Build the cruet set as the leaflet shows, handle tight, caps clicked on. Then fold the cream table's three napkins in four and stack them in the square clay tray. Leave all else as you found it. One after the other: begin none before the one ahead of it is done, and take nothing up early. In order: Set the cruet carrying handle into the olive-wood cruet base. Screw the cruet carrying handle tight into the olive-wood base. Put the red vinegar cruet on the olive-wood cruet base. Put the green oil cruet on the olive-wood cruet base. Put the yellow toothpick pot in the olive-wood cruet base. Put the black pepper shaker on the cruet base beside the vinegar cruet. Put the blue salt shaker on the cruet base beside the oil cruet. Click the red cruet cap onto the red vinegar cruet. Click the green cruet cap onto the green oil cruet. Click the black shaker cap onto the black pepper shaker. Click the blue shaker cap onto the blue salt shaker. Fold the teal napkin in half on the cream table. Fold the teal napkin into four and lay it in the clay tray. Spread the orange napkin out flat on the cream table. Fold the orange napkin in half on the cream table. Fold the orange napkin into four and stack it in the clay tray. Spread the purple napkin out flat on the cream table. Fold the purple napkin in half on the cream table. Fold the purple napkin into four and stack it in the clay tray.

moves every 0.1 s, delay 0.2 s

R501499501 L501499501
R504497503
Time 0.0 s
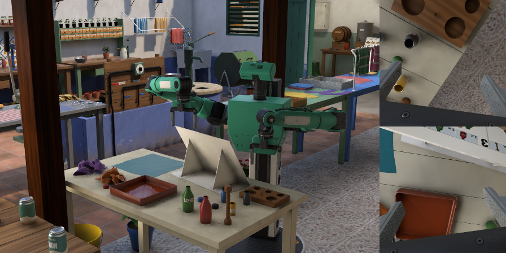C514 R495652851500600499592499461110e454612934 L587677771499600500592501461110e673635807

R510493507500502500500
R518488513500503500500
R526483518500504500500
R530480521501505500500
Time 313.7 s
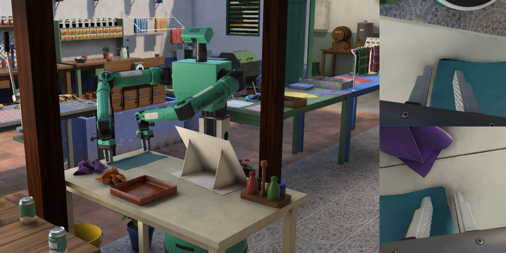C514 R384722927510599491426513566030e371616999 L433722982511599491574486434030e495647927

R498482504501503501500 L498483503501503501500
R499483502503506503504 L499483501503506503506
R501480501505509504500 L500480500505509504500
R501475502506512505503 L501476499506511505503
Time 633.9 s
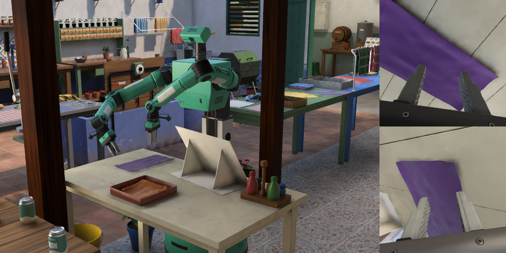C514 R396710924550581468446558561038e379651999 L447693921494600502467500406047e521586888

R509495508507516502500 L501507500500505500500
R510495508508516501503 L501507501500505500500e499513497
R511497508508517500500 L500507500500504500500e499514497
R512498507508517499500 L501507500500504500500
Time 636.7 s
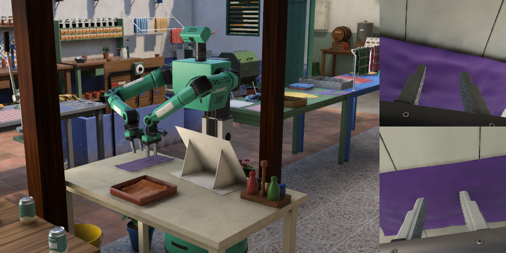C514 R425712941518597484567500574047e377647999 L445712921495600505433501426047e519606885

hold
hold
L502499500
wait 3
R501503500 L501504500
R501508501 L501508501
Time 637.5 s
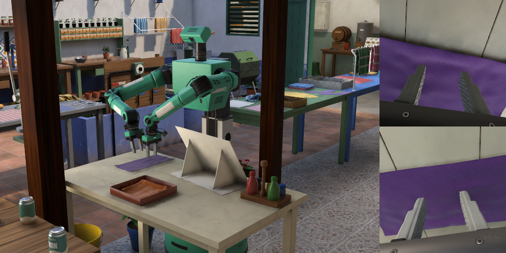C514 R424712941518597484567500574047e377647999 L445712920495600505433501425047e519606885

R501514501 L501514501
R501517501 L500517501500500501500
R501519502 L500519502
R500518502 L500518501e493511504
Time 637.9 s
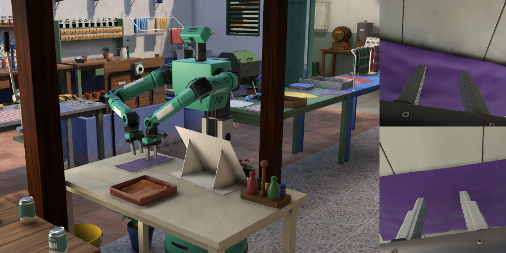C514 R424716941518597484567500575047e378649999 L445717920495600505433501425047e518608885

R500513502 L501514501e493508504
R501509501 L501509501e495507503
R501504501 Le500506500
R501501500500500501500
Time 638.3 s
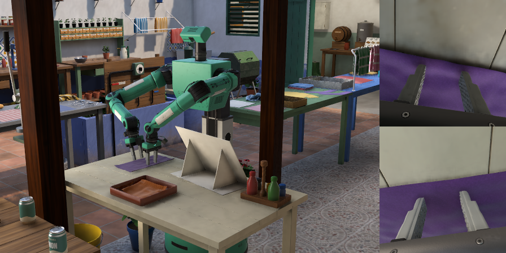C514 R424723941518597484567500574047e379652999 L445724921495600505433500426047e516613886

L501499500499500500497
L500498500499500500508
R501499501
hold
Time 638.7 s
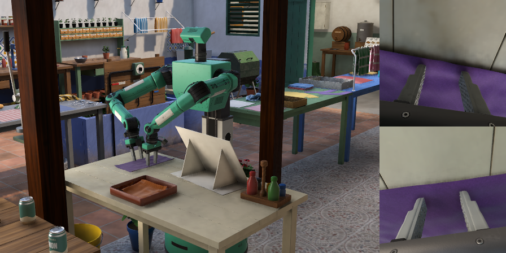C514 R424724941518597484567500574047e379653999 L445724920495600504433500425047e516614887

hold
hold
hold
hold
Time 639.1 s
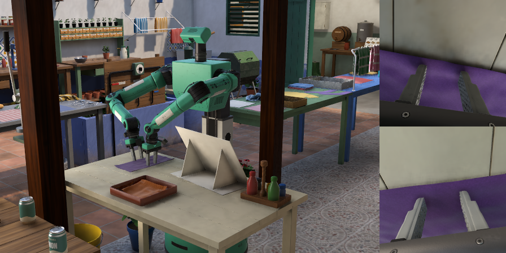C514 R424724941518597484567500574047e379653999 L445724921495600504433500425045e515614887

hold
R501501500 L501501500
R502502500 L501502500
R502502500 L501502501
R502502500 L501502501
R501502500 L501502501
R502502500 L501502501
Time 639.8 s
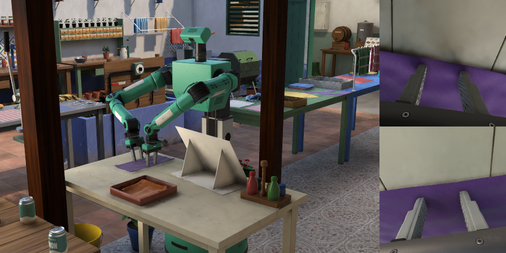C514 R424725941518597484567500574047e379654999 L445725921495600504433500425045e515614887

R502502500500500500497 L501502501
L501503501
R501502500
R501502500500500500490 L501502501501500500490
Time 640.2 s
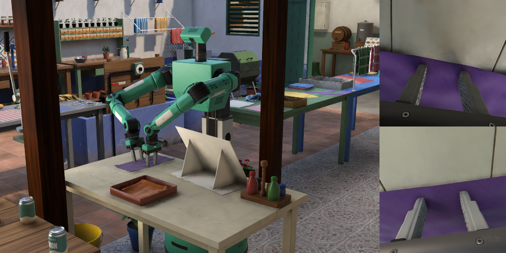C514 R425726941517597484567501574045e380654999 L445726921495600504433499425045e515615887

hold
R501503500 L501502500500500500497
hold
R501502500501500500490 L502502501500500500490
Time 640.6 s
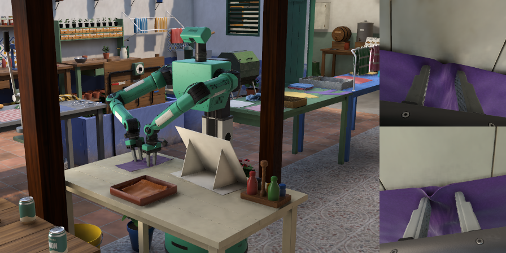C514 R425726941517597484567501574034e380654999 L445726921495600504433500425035e515615887

hold
R501502501500500500497
hold
R501502501500500499490 L501502500501501500490
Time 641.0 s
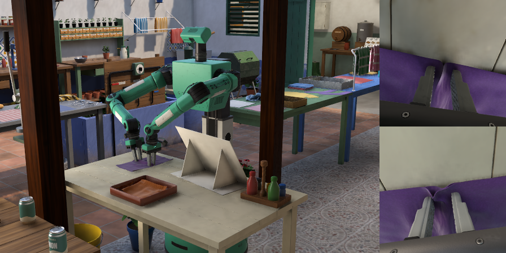C514 R425726941517597484567500574025e380654999 L445726921495600504433499425023e515615887

hold
R501502501500500500497 L502502501500500500497
R501503501
R501503501501501500494 L502502501500500500494
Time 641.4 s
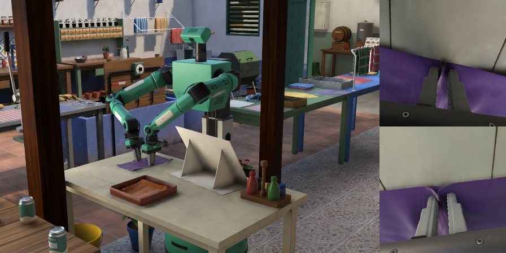C514 R425726941518597484567500575013e380654999 L445726921495600505433500426014e515615887

R501502501501501500494 L502502501500500500494
hold
R501503501
hold
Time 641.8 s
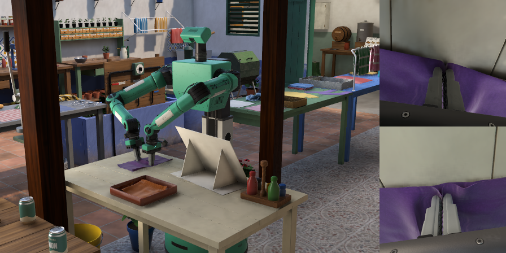C514 R425726941517597484567500574003e380654999 L445726921494600504433499426004e515615887

hold
hold
L501503500
hold
L501502500
hold
hold
hold
R501502502
hold
R501503501
hold
hold
hold
hold
hold
hold
hold
R501502501
hold
R501503501
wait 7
R501502501
hold
R501503501
hold
hold
hold
hold
hold
L501503500
hold
R501502501 L501502500
hold
R501503501
hold
hold
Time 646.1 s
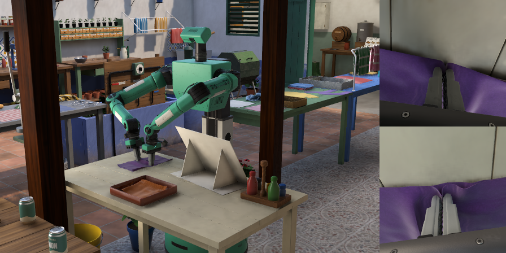C514 R425726941517597484567500574003e380654999 L445726921495600504433499426004e515615887

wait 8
R501499501 L502498500
R501494502 L502494500
R500487502 L501487500
R500482502500499500500 L501482500501500500500
R500481501 L501480500
R500483501 L502483500e502490499
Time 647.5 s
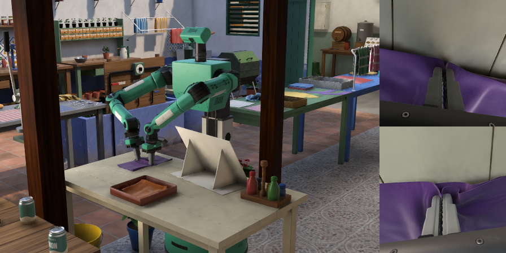C514 R424723941518597484567500574002e379653999 L445724921495600504433500426004e516614886

R501486501 L502487500
R500490501 L501490500
hold
hold
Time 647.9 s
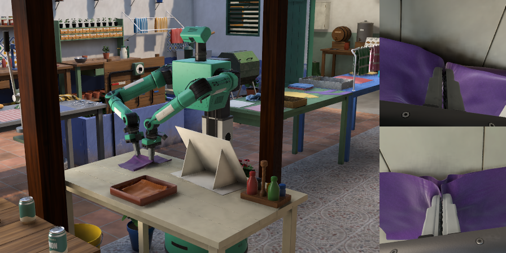C514 R424716941518597484567500575002e378650999 L445717920494600505433500426004e518609886

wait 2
R501499501
R501500501 L501500501
R501501500 L501502501
R501504500501500501500 L501505501
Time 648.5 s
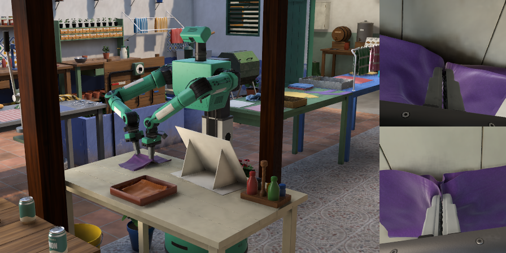C514 R424716941518597484567500575002e378650999 L445716920495600505433500426004e518608885

R501506500502500503500 L502507500
R501507500502500503500 L501508500
R501507499502500503500 L501509500
R502508500503500503500 L501510501499500500500
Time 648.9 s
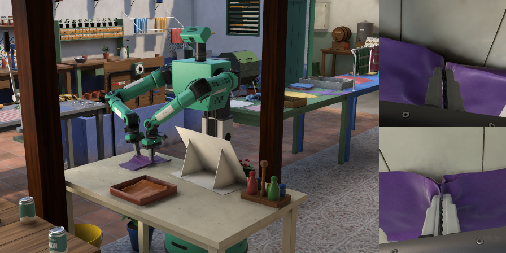C514 R424718941516598486567500575002e378650999 L445718921495600505433500426004e518610886

R502507500503500503500 L502509501
R501506500502500503500 L501507501
R501504500 L501505500
R501502500501500501514
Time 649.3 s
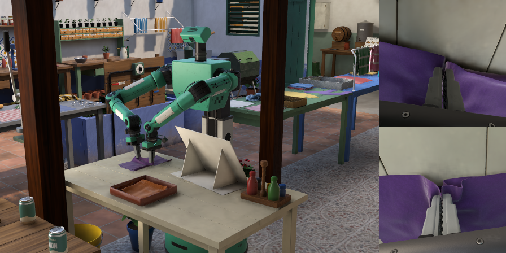C514 R424721941512599490567500575002e380651999 L445722921495600504433500426004e517613886

hold
L501500501
hold
R501499500499500500514
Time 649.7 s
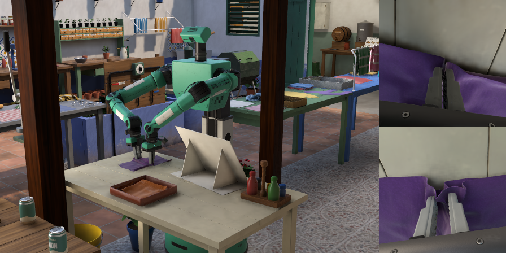C514 R424722941511599491567500575016e380652999 L445723921495600504433500426004e516614886

R501500500
R501502501500500500506
R501503501
R501504500
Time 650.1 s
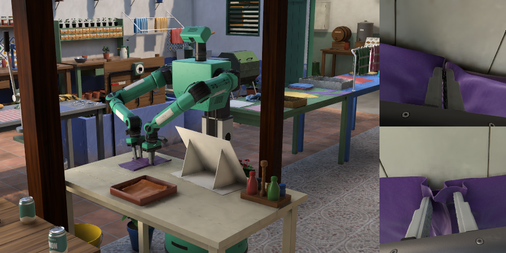C514 R424722941511599490567500575036e380652999 L445723921495600504433500426004e516614886

R501504500
hold
hold
hold
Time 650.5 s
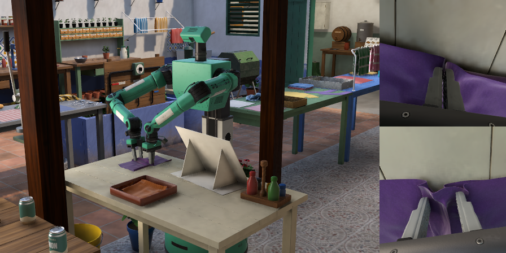C514 R425724941511599490567500575036e381653999 L445723921495600504433500426004e516614886

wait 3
R501498501
R500496501
R500494500
R501492500500500501503
R501491500
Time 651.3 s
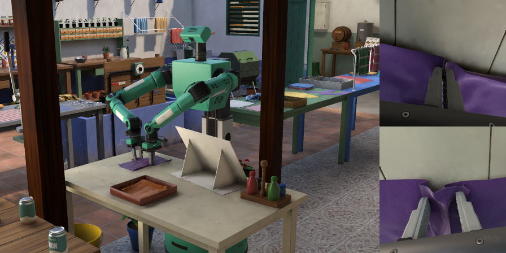C514 R424723941511599490567500575036e380652999 L445723921495600504433500426004e516614886

R501491501500501500527
R501491502
R501492502500500500518
R501494502
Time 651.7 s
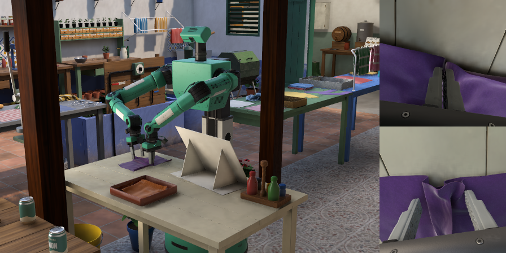C514 R424720941510599490567500574064e380651999 L445723921495600504433500426004e516614886

R502497502
R502498502
Re499496497
hold
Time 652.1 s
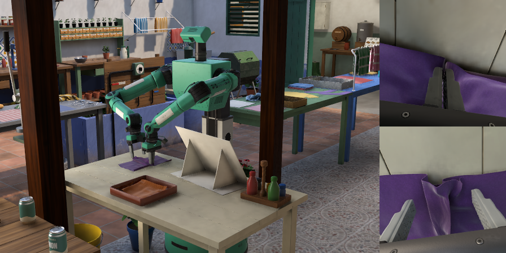C514 R425718942510599490567500574078e379650999 L445723921495600504433500426004e516614886

hold
R501502500
R500504500500500500497
R501507500
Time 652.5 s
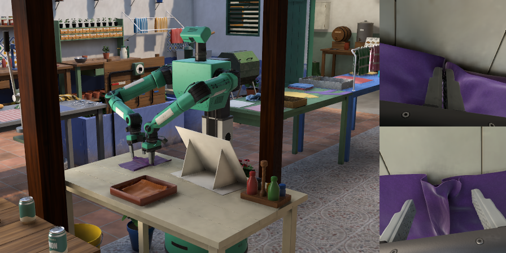C514 R425718942510599490567500574078e379649999 L445723921495600504433500426004e516614886

R501509500500500500497
R501510501
R501510501
R501507500
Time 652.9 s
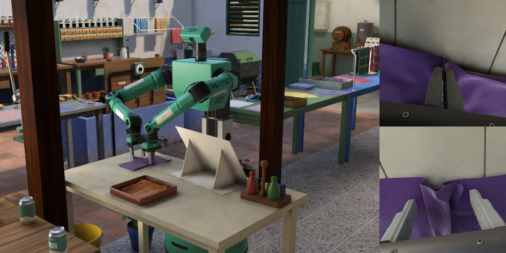C514 R424722942510599491567500574073e380651999 L445723921495600504433500426004e516614886

R501504500
hold
hold
hold
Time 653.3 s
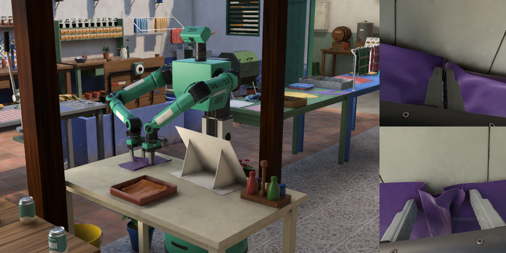C514 R425725942510599491567500574073e380652999 L445723921495600504433500426004e516614886

R501500500
R501501500
R501501500
R501501500
hold
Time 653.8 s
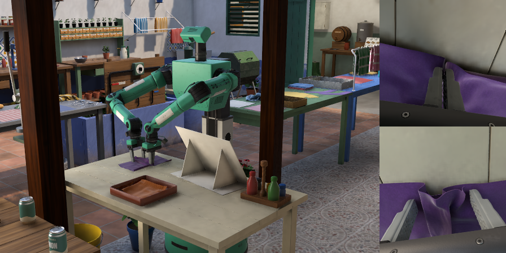C514 R425725942510599491567500574073e380652999 L445723921495600504433500426004e516614886

R501501501
R501501501500500500512
R501501500
R501502500 L501500500
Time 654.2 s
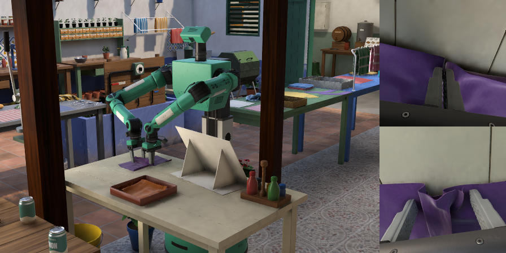C514 R425726942510599490567500574073e381653999 L445723921495600504433500426004e516614886

hold
R501501501501500500513
hold
hold
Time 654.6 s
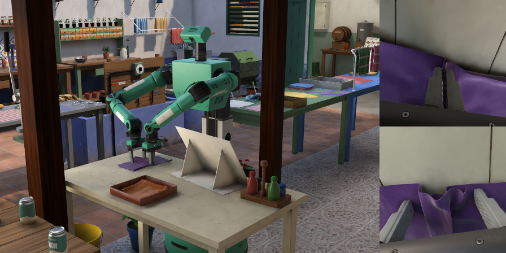C514 R425726941510599490567500574094e381653999 L445723921495600504433500426004e516614886

hold
R501500501500500500513
hold
R501501501
hold
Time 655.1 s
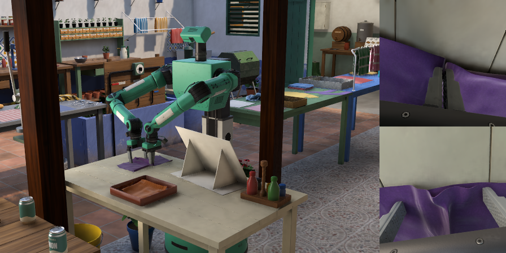C514 R425726942510599491567500574110e381653999 L445723921495600504433500426004e516614886

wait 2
R501495500
R500490499500500499490
R500487498500500499490
R501488499501500499460
R501491499500499500465
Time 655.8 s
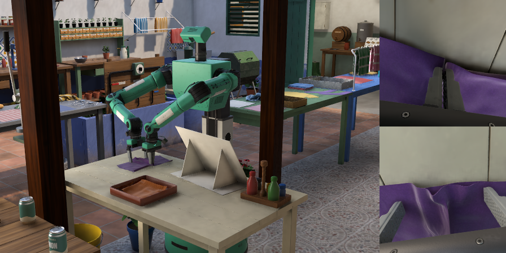C514 R425724941510599491567500574109e380652999 L445723921495600504433500426004e516614886

R501495499500499500460
R501498499500500500477
R501501500
R501505500
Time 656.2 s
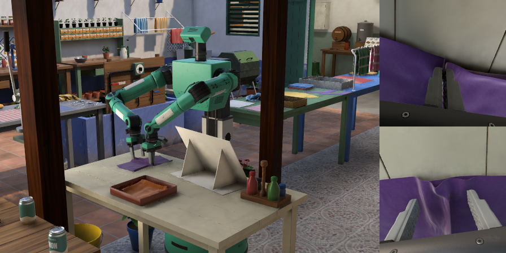C514 R425721941511599491566499575059e380651999 L445723921495600504433500426004e516614886

R501508501
R501508501
R501508501
R501505500
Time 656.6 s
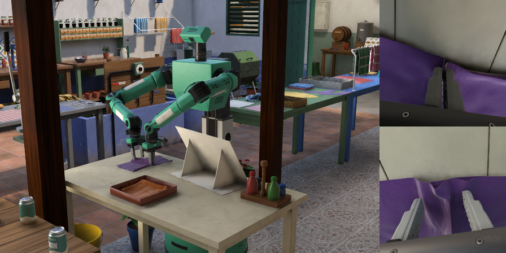C514 R425723941511599491567499575054e380652999 L445723921495600504433500426004e516614886

hold
hold
hold
R501500501
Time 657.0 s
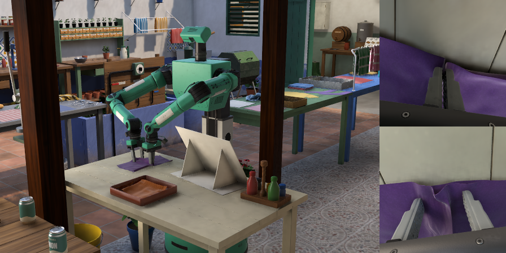C514 R425725940511599491567499575054e381653999 L445723921495600504433500426004e516614886

R501501501
R501502500
R501502500
R501502500
R501503500
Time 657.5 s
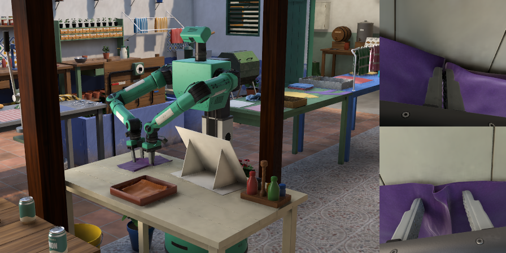C514 R425726940511599491567499575054e381653999 L445723921495600504433500426004e516614886

hold
hold
R501502501500500500490
R501502501500500500490
R502502501501500499497
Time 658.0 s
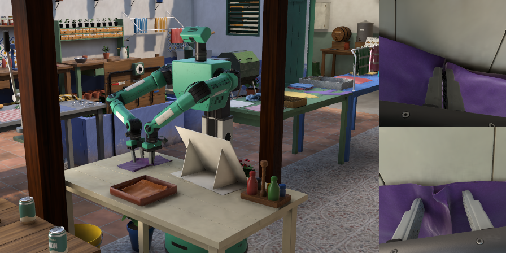C514 R425726940511599491567500574054e381653999 L445723921495600504433500426004e516614886

hold
hold
R502502501500500500500
R502502501500500500490
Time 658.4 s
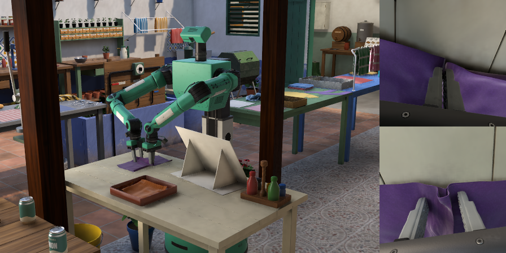C514 R425726940511599491567500574041e381653999 L445723921495600504433500426004e516614886

hold
R501502501501500499497
R501503501
R501503501500500500490
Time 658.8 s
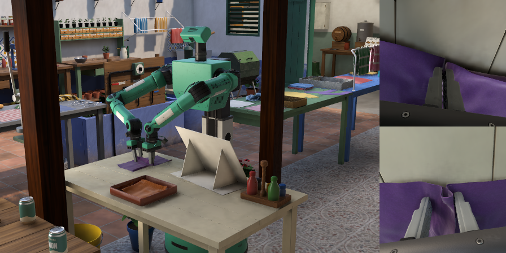C514 R425726940511599491567500574029e381653999 L445723921495600504433500426004e516614886

hold
R502502502500500500497
hold
hold
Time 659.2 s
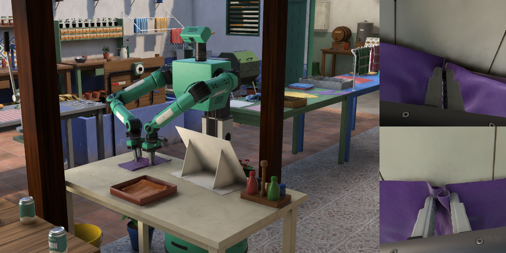C514 R425726940510599490567500574018e381653999 L445723921495600504433500426004e516614886

hold
R501502501501500499491
R501502501501500499491
R501502501
hold
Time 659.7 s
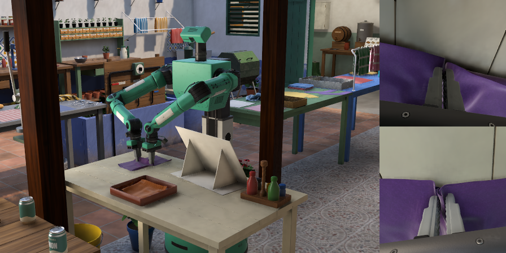C514 R425726940511599491567500575008e381653999 L445723921495600504433500426004e516614886

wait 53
R501500501 L501498500
R501498501 L501496500
R501495501500500501495 L501494500
R501491501 L501492501
R501489501 L501490501
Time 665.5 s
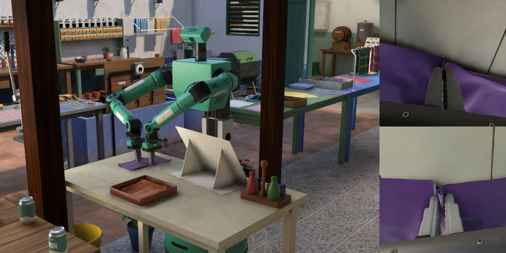C514 R425726940511599491567499575007e381653999 L445723921495600504433500426004e517614886

R500488501 L500490501
R500488500 L500490500
R501489500 L501490500
R501490501 L501491500
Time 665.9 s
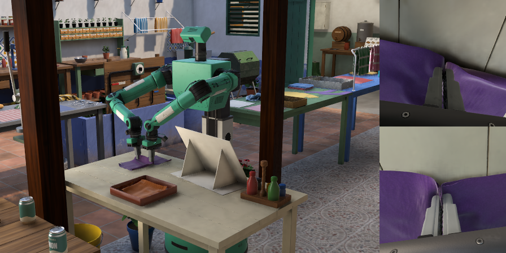C514 R425722941510599491567500575003e380652999 L445719921495600504433500426004e517612886

R501491501 L501492501
R501492501 L501494501
R501495500 L501495500500499500500
R501497500 L501497500
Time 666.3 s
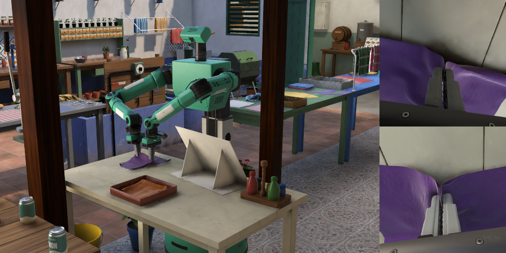C514 R425718941510599491567500574003e380650999 L445716921495600504433500426004e518610885

hold
hold
hold
R501494501 L501495501
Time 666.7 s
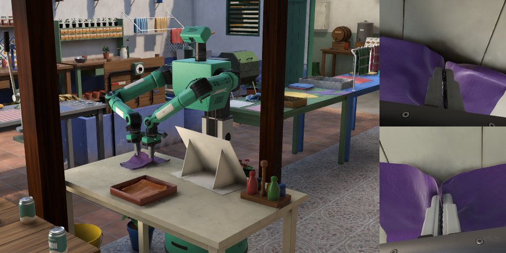C514 R425717941511599491567499574003e379650999 L445715921495600504434500425004e519609885

R501488501 L501489501
R501481500 L501481500e503489499
R501476500 L501477500e504485499
R501473500 L500473500e504486499
R500472501 L501473501e505486499
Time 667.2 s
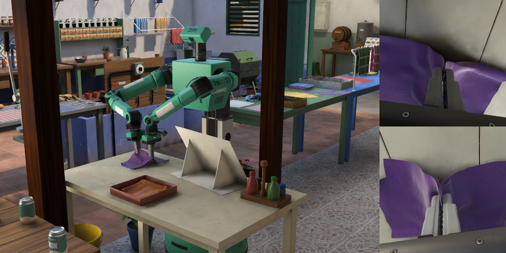C514 R425713941510599491567500575003e379648999 L445711921495600504434500425004e519606885

R500471500 L501472500e506484499
R501472500 L501473501500501500500e505485500
R501470500499500501500 L500471501
R501471501 L501471500
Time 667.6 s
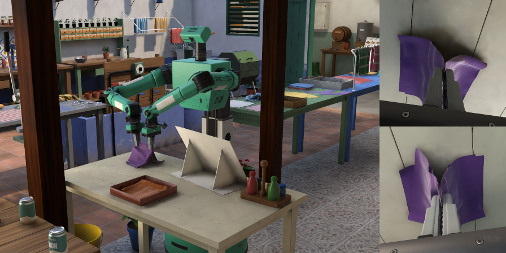C514 R425701941510599491567500574003e377643999 L445700921495600504434500425004e522599884

R500471500500500500500 L501472500
R501472500 L501472500
R501471500e497484496 L500472501e504486501
R501471500 L501472500e504485502
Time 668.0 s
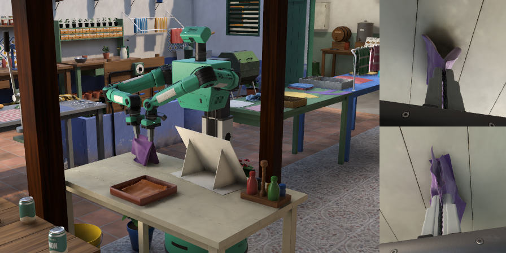C514 R425689941510599490567501574003e376638999 L445688920495600504433500426004e525593884

R500471500 L501472501e505487501
R501472500 L501473500e505489501
R501473500 L501475500e505490501
R501476500 L501477500e503491502
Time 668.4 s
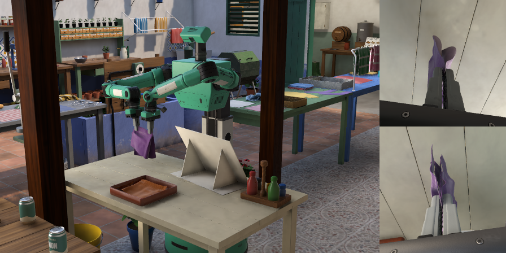C514 R425678940510599490567500574003e374632999 L445677921495600504433500426004e527586885

R501482501 L501482501
R501488501 L501488501
R501493501 L501494501
R501497500
